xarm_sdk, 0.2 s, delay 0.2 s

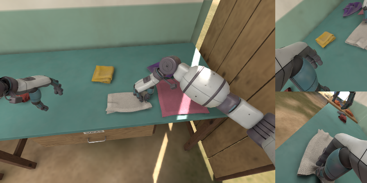R 623 -82 826, 1 2 -100, 1 100 2, 2, tips 21 42 154, 30 64 155, 6 65 155. L 576 346 945, 0 0 -100, -92 39 0, 71, tips 21 -13 153, 30 -104 155, 6 -104 155. Base. Head -6 52. Camera 183 -8 1451, 62 -6 -78, -10 -99 0
right.set_servo_cartesian([622.7, -82.2, 826.5, 178.7, 0.4, 179.5])
right.set_gripper_position(14)
right.move_thumb(20.9, 42.4, 154.2)
right.move_index(30.0, 64.5, 155.2)
right.move_middle(6.1, 65.2, 154.9)
left.set_servo_cartesian([576.1, 346.2, 944.6, 179.9, -0.2, -112.8])
left.set_gripper_position(504)
left.move_thumb(21.2, -12.7, 153.2)
left.move_index(29.6, -103.7, 154.6)
left.move_middle(5.8, -103.7, 154.5)
base.move(0.0, 0.0, 0.0)
head.move(-5.8, 51.6)

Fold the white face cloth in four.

right.set_servo_cartesian([622.6, -81.7, 829.9, 178.8, 0.2, 179.5])
right.set_gripper_position(0)
right.move_thumb(23.7, 66.2, 146.4)
right.move_index(29.0, 49.6, 149.2)
right.move_middle(6.1, 58.2, 151.0)
left.set_servo_cartesian([576.4, 346.3, 944.4, 179.9, -0.2, -112.8])
left.set_gripper_position(506)
left.move_thumb(21.6, -12.5, 152.9)
left.move_index(29.6, -103.5, 154.6)
left.move_middle(5.9, -104.4, 154.5)
base.move(-0.1, 0.0, 0.0)
head.move(-5.7, 51.6)
